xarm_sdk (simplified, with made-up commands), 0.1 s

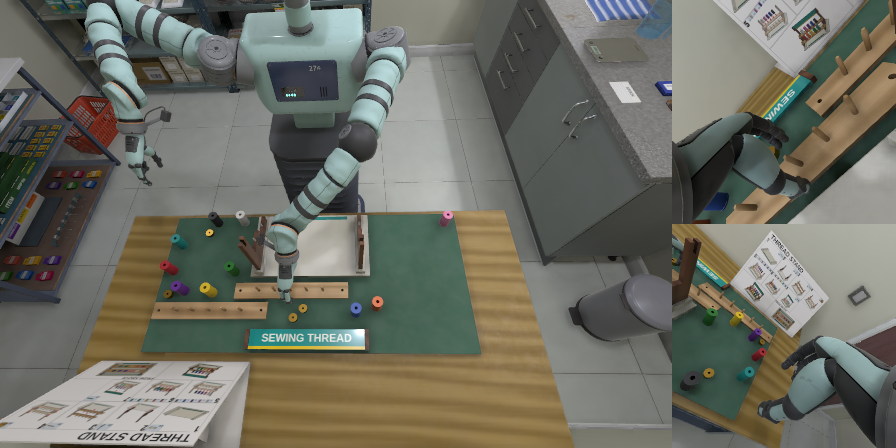R 330 -416 267, 0 0 -100, 98 -17 0, 34, tips 12 7 104, 12 71 105, 5 37 62. L 584 -58 46, 0 0 -100, -100 -1 0, 53, tips 12 -6 105, 18 -72 106, 3 -73 105. Base. Camera 841 132 913, -47 -6 -88, -2 100 -5
right.set_servo_cartesian([330.1, -415.9, 267.3, -179.8, -0.1, 80.1])
right.set_gripper_position(356)
right.move_thumb(12.3, 7.3, 104.3)
right.move_index(12.4, 70.8, 105.3)
right.move_middle(5.2, 36.5, 62.0)
left.set_servo_cartesian([583.8, -57.6, 46.1, 179.9, -0.3, -89.6])
left.set_gripper_position(562)
left.move_thumb(12.5, -6.4, 104.8)
left.move_index(17.5, -72.0, 105.5)
left.move_middle(3.5, -72.5, 105.3)
base.move(0.0, 0.0, 0.0)

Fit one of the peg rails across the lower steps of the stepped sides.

right.set_servo_cartesian([330.3, -415.6, 267.5, -179.8, 0.0, 80.1])
right.set_gripper_position(357)
right.move_thumb(12.5, 7.5, 104.2)
right.move_index(12.5, 70.5, 105.2)
right.move_middle(5.3, 36.5, 61.5)
left.set_servo_cartesian([583.7, -57.3, 26.3, 180.0, -0.3, -89.6])
left.set_gripper_position(567)
left.move_thumb(12.8, -5.8, 104.7)
left.move_index(17.6, -72.2, 105.5)
left.move_middle(3.5, -72.7, 105.3)
base.move(0.0, -0.1, 0.0)
